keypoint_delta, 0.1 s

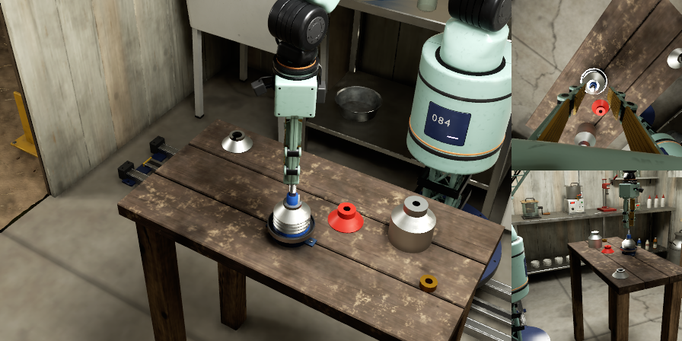R 74 922 1135, -1 100 -1, 3 1 100, 59. Camera 1124, 0 64 77, 100 0 0

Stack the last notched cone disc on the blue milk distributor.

R481503544483500505520499499
